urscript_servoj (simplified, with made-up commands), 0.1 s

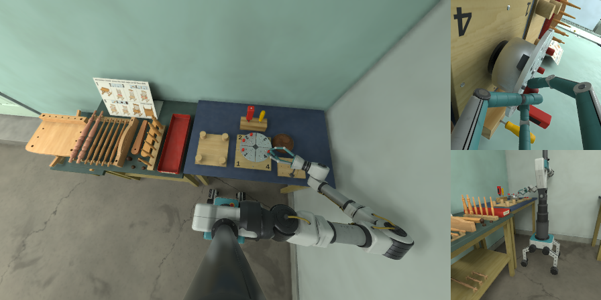R joints 71 95 -115 116 5 42 49, 418 -243 952, 38 89 -26, 19 20 96, 18, tips 0 21 185, 11 2 197, -13 5 198. Torso joints 352. Base. Camera 60 -4 1852, 36 4 -93, 11 -99 -1
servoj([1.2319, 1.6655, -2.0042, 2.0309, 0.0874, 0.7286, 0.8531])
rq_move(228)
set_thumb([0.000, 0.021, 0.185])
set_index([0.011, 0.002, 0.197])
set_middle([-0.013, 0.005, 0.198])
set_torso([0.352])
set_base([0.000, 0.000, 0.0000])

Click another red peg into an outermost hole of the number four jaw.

servoj([1.2312, 1.6644, -2.0059, 2.0272, 0.0863, 0.7250, 0.8531])
rq_move(250)
set_thumb([0.000, 0.011, 0.192])
set_index([-0.009, -0.002, 0.189])
set_middle([0.007, -0.003, 0.189])
set_base([0.000, 0.000, -0.0002])
